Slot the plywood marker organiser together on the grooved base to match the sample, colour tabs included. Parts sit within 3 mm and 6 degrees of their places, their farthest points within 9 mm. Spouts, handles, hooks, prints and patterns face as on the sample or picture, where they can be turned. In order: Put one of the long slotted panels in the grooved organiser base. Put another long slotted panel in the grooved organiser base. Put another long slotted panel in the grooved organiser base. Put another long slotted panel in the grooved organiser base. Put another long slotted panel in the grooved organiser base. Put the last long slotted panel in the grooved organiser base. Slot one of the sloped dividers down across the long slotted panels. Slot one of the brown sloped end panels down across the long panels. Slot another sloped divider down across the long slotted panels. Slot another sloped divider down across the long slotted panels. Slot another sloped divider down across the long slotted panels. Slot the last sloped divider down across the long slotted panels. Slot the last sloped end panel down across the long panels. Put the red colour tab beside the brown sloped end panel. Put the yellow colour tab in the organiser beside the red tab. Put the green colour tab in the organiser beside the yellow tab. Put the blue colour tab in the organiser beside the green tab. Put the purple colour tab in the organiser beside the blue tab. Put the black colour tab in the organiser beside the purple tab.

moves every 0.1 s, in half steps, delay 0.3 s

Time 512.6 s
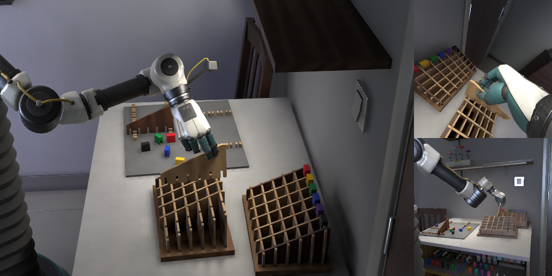C532 R501713575531595506528497404000t516537625i524554625m507551625r490543556l478542551e401684582

B543543499
R500496502 B546545500
B548548500
R500498502 B549549500
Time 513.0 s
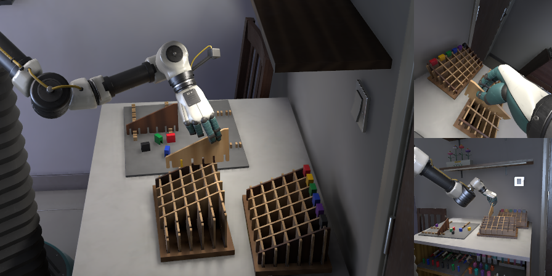C532 R503713597530595506528497404000t516537625i524554625m507551625r490543556l478542551e403684604

B550550500
B549549500
B547547499
Rt499519493 B544544499
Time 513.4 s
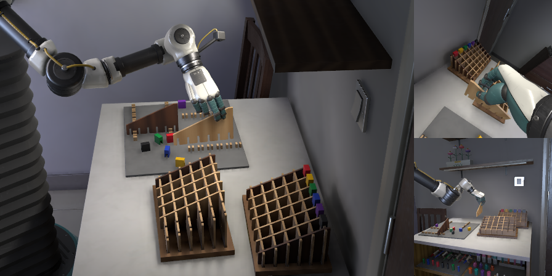C532 R507713625530595506528497404000t516537625i524554625m507551625r490543556l478542551e407684633

B540540500
B535535500
B530529500
B524523500
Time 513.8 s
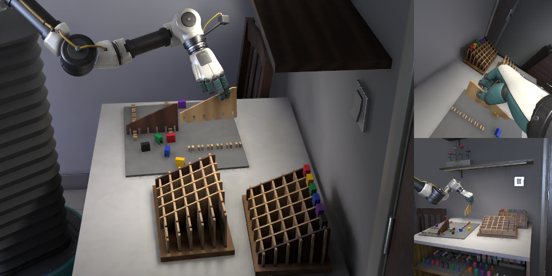C532 R510713653530595506528497404000t516537625i524554625m507551625r490543556l478542551e410684660

B517517500
B509510500
hold
hold
